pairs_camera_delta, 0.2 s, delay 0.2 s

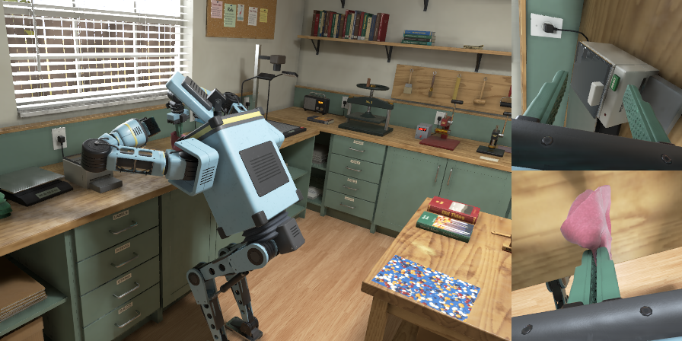R -393 -188 2048, -1 89 46, 56 -38 74, 3. L -601 -125 1799, -74 27 61, 36 93 3, 61. Base. Camera 735, 7 -94 -34

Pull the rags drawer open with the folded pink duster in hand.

R: position x=+0 y=+0 z=+0 rotation rx=+0.1 ry=+0.0 rz=+0.0 grip=-3 | base forward=+2 left=+4 turn_left=+1.4
